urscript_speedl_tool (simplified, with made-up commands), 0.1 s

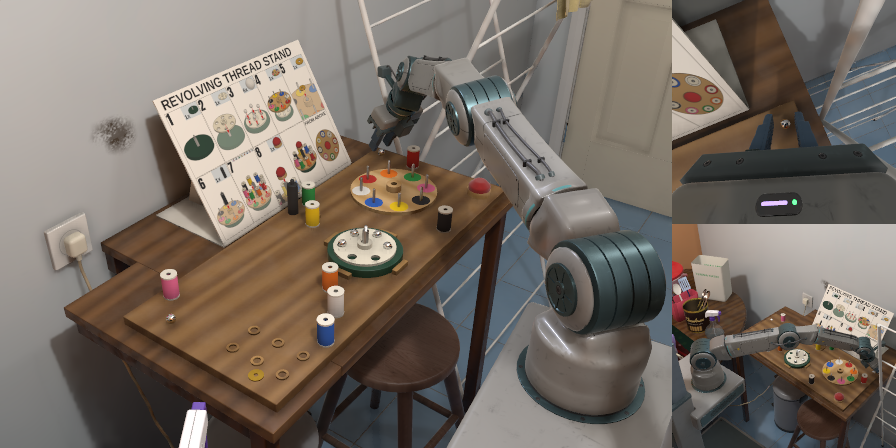R 104 750 1503, -28 87 40, 81 -1 59, 30. Camera 1580, 0 54 84, 100 0 0

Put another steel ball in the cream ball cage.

speedl(in_tool([-0.021, -0.001, 0.041, 0.00, 0.00, 0.00]), a=5)
rq_move(185)
